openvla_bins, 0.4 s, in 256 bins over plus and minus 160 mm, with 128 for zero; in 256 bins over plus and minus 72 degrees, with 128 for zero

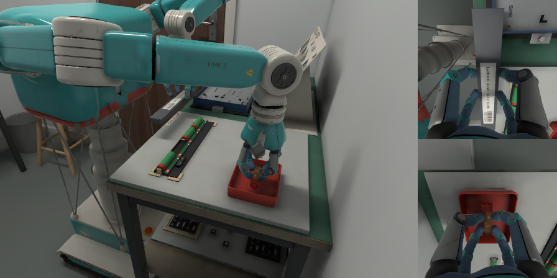R 102 68 524, -3 85 52, -45 -48 76, 20, tips 0 -16 122, 18 0 123, 0 18 122, -18 0 123. L -90 -150 827, -3 85 52, 90 -21 39, 47, tips 0 32 123, 29 0 123, 0 -28 123, -33 0 123. Base. Camera 385, 3 -85 -52

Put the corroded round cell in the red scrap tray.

128 137 133 128 128 128 11 128 128 128 128 128 128 128 128 128 128 128 128 128 128 128 128 128 128 64 128 128 128 128 128 128 127 127 128 128 128 128 128 128 128
